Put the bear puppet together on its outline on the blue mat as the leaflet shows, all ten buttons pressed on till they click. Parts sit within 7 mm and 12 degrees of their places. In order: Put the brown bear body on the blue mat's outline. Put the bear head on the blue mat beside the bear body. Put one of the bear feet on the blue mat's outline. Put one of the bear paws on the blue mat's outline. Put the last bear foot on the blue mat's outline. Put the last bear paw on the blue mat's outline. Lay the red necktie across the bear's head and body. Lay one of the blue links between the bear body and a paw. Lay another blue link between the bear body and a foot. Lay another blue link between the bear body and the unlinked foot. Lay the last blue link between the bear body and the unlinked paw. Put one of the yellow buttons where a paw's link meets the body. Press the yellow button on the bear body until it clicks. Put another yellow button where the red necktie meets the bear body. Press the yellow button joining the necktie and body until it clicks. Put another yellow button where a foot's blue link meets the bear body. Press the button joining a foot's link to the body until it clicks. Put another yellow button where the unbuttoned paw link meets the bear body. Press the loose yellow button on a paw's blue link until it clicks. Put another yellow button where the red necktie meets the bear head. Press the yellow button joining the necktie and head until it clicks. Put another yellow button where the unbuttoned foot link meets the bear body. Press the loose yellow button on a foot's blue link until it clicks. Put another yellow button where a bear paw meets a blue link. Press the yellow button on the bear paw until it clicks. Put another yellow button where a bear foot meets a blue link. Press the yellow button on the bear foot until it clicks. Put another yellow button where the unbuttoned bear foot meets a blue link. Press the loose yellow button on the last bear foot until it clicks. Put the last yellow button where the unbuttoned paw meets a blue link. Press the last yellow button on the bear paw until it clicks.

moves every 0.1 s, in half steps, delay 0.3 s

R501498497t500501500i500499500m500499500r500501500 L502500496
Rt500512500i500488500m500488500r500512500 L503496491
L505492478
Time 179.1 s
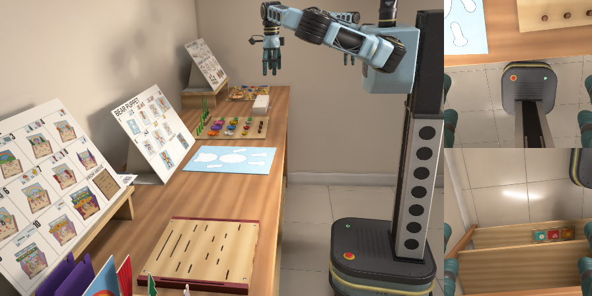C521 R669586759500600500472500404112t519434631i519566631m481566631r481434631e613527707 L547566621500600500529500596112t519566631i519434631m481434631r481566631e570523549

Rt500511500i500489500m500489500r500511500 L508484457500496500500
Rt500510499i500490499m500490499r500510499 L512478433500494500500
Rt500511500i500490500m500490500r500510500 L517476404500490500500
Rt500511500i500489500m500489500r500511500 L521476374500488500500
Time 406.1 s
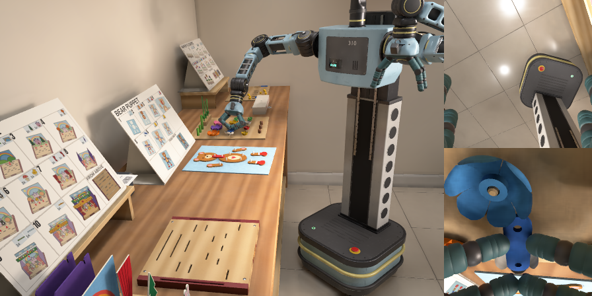C521 R500636646475585453595510469011t519487609i519513608m481507608r481493608e548555730 L628566521500600500423500564112t519566631i519434631m481434631r481566631e697544524

R500472500
R501474502
R503480501
R503488501
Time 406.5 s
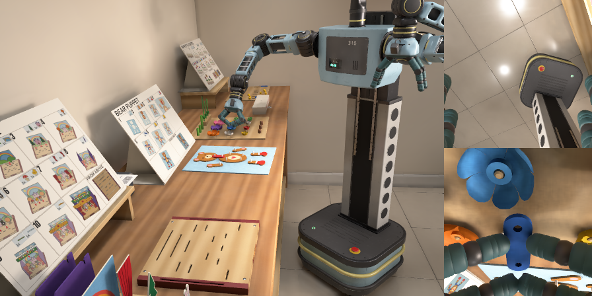C521 R500632646475585453595510469011t519487609i519514608m481507608r481493608e549554731 L628566521500600500423500564112t519566631i519434631m481434631r481566631e697544524

hold
Ri500497498
R501498502r500502499
Ri500497499
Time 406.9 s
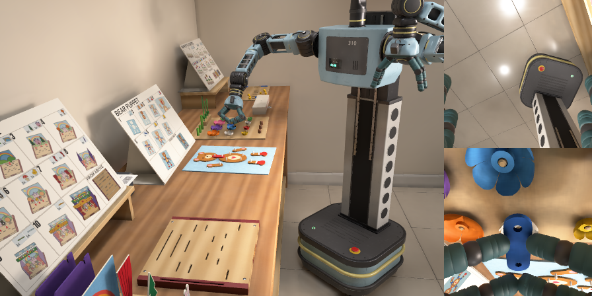C521 R500629646475585453595510469011t519487609i519514608m481507608r481493608e550553732 L628566521500600500423500564112t519566631i519434631m481434631r481566631e697544524

Rt500502499
Rm500498499
R501494497i500497498
R500488493
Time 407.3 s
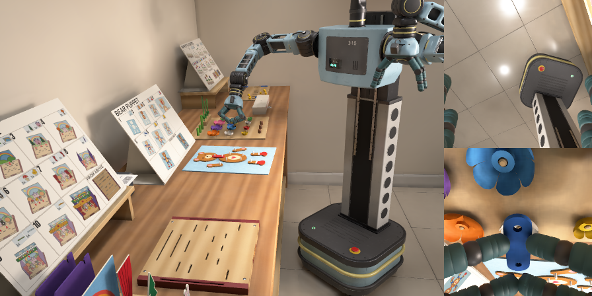C521 R500629646475585453595510469011t519487609i519513609m481507608r481493608e550553732 L628566521500600500423500564112t519566631i519434631m481434631r481566631e697544524

R500480478503500498500i500496498
R499474458505502497500r500502499
R497474428507506493500
R494478394511512491500
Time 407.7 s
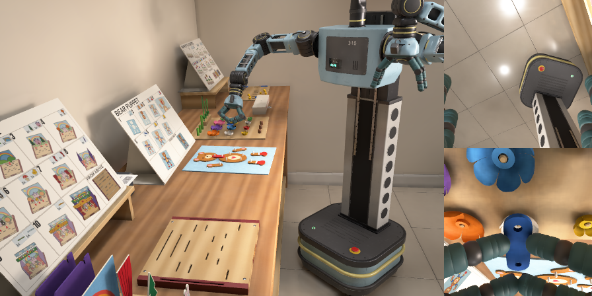C521 R500628645475585453595510469010t519487609i519513609m481507608r481493608e550553732 L628566521500600500423500564112t519566631i519434631m481434631r481566631e697544524

R492484369513516487500t500503499e416534388
R491490353515520486500m500498499e414534363
R492498351516520485500i500496497
R493512352515520486500t500503498i500495497r500503498
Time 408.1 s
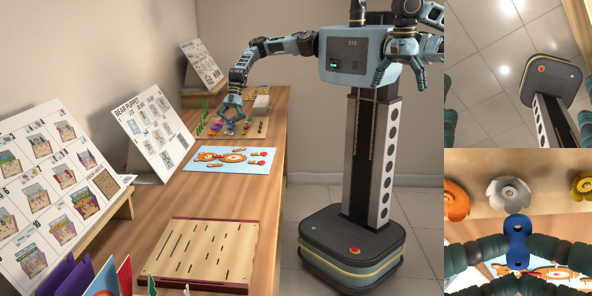C521 R500625633478588458594508466010t519487609i519513609m481507608r481493608e544556726 L628566521500600500423500564112t519566631i519434631m481434631r481566631e697544524

R495526363513518487500
R497538381511514488500
R497540407509510492500
R497534433506506494500
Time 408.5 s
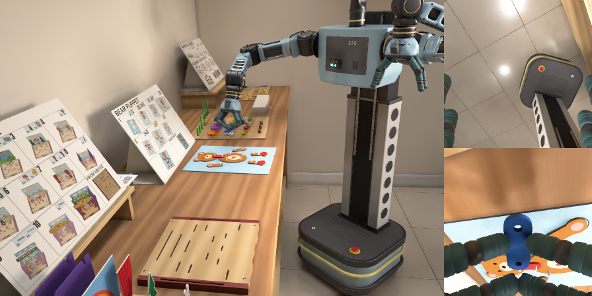C521 R498626609482593468590503457010t519487609i519513609m481506608r481494608e531561703 L628566521500600500423500564112t519566631i519434631m481434631r481566631e697544524

R499524458
R499516477502502499500
hold
R501504497
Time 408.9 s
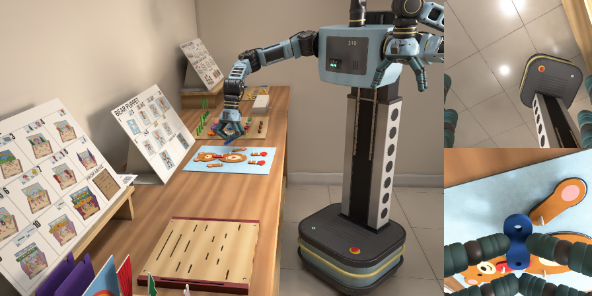C521 R497632594486595474588500452010t519487609i519513609m481507608r481494608e528566682 L628566521500600500423500564112t519566631i519434631m481434631r481566631e697544524

hold
R501500502498500501500
hold
hold
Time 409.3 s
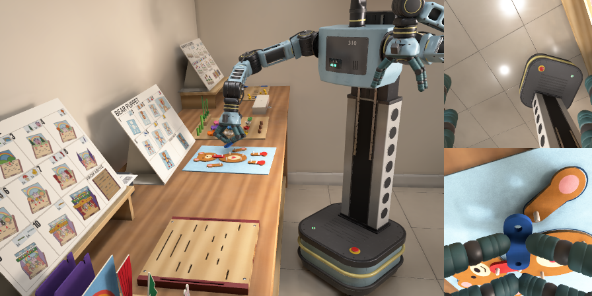C521 R497633592486596475587500451010t519487609i519513609m481507608r481494608e529567678 L628566521500600500423500564112t519566631i519434631m481434631r481566631e697544524

hold
R503500498
R506500494500502500500
R508502490
R510502489
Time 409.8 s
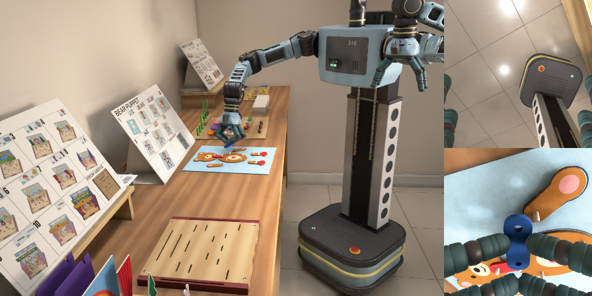C521 R497633592485595474587500451010t519487609i519513609m481507608r481494608e529567678 L628566521500600500423500564112t519566631i519434631m481434631r481566631e697544524

R510504489500502500500
R509504492
R509506492
R507506493
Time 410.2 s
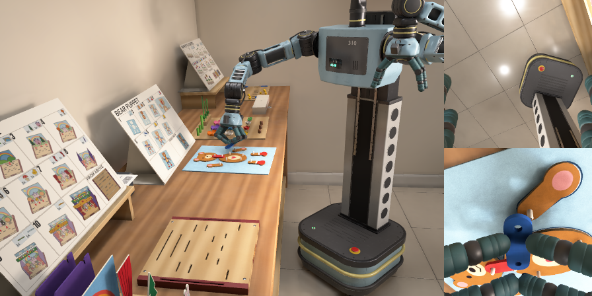C521 R498634590485596474587500450010t519487609i519513609m481507608r481494608e529567677 L628566521500600500423500564112t519566631i519434631m481434631r481566631e697544524

R504508495
R503508498
R503508501
R503508501
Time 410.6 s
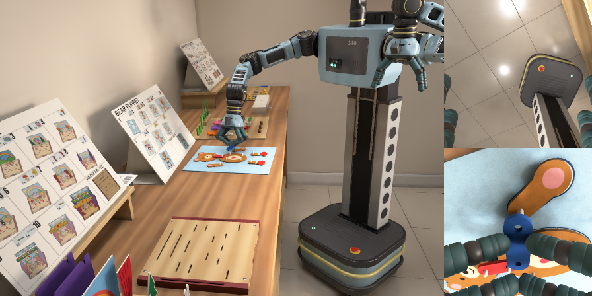C521 R500635588485596475587500450010t519487609i519513609m481507608r481494608e529568675 L628566521500600500423500564112t519566631i519434631m481434631r481566631e697544524

R501508502
R501508502
R501510502
R501510502
